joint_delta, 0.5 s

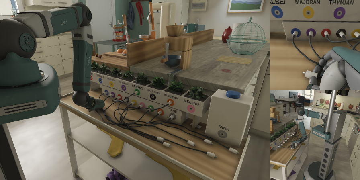R joints -47 73 125 -65 57, 326 344 0, -12 61 -78, 99 9 -8, 2, tips 17 34 106, 19 58 108, 6 43 71. Torso joints 664. Base. Camera 143 -571 504, 40 83 -39, 90 -44 -1

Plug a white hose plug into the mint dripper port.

R481365565603606498t503524484i505477483m501500494 B500500500
